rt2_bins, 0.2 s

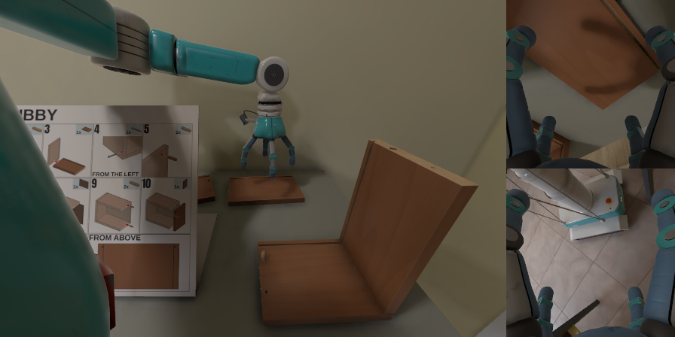R 352 -418 94, -30 63 -72, 37 -62 -69, 126, tips 0 -72 123, 72 0 123, 0 72 123, -72 0 123. L 482 367 97, 1 0 -100, 63 77 0, 120, tips 0 67 123, 67 0 123, 0 -66 123, -66 0 124. Base. Head 47 27. Camera 139 67 306, 61 65 -45, 73 -69 0

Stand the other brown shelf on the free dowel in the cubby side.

0 128 128 128 128 128 128 0 128 128 128 128 128 128 128 128 128 128 128 128 128 130 127 129 129 129 13 128 128 128 128 128 128 128 128 128 128 128 128 128 128 128 128 128
